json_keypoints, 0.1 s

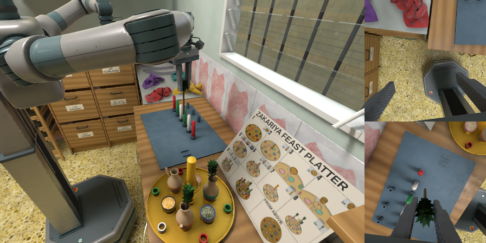R 600 -288 292, 1 0 -100, -100 -10 -1, 32. L 415 196 325, 0 0 -100, 0 -100 0, 128. Base. Camera 204 -938 633, 42 70 -57, 86 -51 0
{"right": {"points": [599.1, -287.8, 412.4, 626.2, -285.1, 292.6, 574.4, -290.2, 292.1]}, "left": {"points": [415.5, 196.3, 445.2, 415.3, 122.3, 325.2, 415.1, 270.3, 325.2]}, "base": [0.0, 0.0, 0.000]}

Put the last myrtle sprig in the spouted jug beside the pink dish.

{"right": {"points": [554.5, -349.1, 411.0, 577.8, -347.1, 291.0, 531.0, -351.7, 291.0]}, "left": {"points": [415.5, 196.3, 445.3, 415.4, 122.3, 325.3, 415.2, 270.3, 325.4]}, "base": [0.2, 0.1, 0.000]}
